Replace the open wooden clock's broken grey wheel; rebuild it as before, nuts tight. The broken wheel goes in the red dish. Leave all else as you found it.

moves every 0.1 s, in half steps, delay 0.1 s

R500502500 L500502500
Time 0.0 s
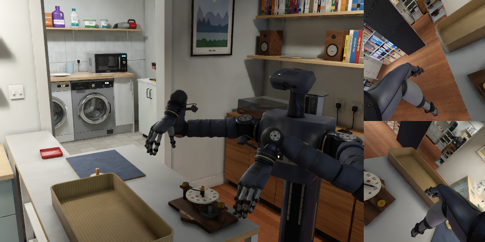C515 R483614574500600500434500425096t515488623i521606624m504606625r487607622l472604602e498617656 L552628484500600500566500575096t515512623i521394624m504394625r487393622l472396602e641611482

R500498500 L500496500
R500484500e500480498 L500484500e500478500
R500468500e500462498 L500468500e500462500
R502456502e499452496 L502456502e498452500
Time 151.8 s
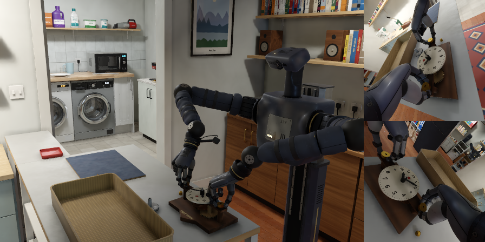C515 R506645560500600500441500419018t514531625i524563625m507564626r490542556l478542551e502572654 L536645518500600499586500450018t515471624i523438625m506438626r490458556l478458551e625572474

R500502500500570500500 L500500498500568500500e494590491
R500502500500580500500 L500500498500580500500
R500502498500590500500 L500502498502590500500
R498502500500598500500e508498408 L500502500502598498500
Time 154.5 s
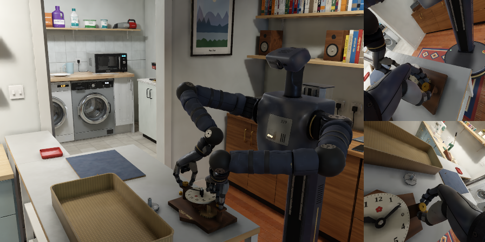C515 R506644560500600500400500495026t516526625i524567625m507568626r490543556l478542551e504564633 L536644518500600500516499401027t515475624i524434625m507433626r490457556l478458551e614588476

R502502502500408500500m500501500l500499504 L500502502500408502500r500501504l501502506e563460480
R500502502498420500500r500499506l501499506e497498577 L502502502500420502500r500502506l501501504
R498502502498426498500 L500502500500426502500r500502505
R500502500500432498500r500499505l501499504 L500502500502432500500r500502503l500500502
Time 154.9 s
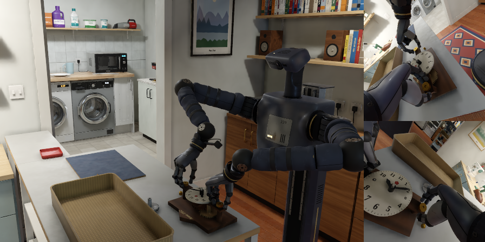C515 R506644560499600500425500433031t515524625i524569626m507570626r490541563l478539557e503564649 L536644518500600499574499433031t514476624i524430625m507430625r490459563l479460556e625579473

R500504500500438500500r500500502e506490538 L500504502502436500500r500500502
R500504500500440500500r500500501e511472520 L500502500500438500500r500500502l500500502e505478503
R500502500500444500500 L502502500500442500500l500500502
R500502500500448500500 L500502498500446500500
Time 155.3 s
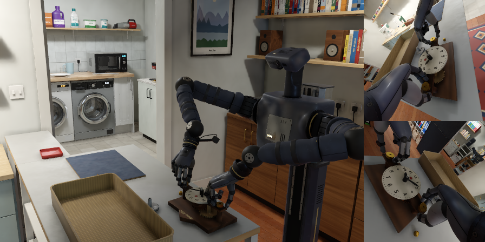C515 R506644560499600501465500406031t515524625i524569626m507570626r490540565l479539560e505561654 L536644518500600500597500475031t514476624i524430625m507430625r490460566l478460558e626574473

R498502500500450500500e500504510 L498502500500450500500
R498502498500450500500e490540519 L498500500500450500500
R500504500500446500500e483574524 L498502500500446500500
R500504502500440500500e484588518 L498502500500440500500
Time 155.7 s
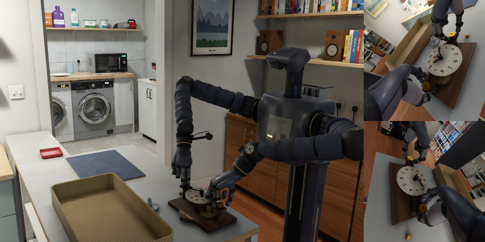C515 R506644560499600501502501400031t515524625i524569626m507570626r490540565l479539560e503569658 L536644518500600500599500514031t514476624i524430625m507430625r490460566l478460559e622575474

R500502502500436500500e487588505 L500502502500438500500
R500502500500430500500e489590488 L500502500500430500500
R500502500500414500500 L500502500500414500500
R500504500500400500500 L500504500500402500500
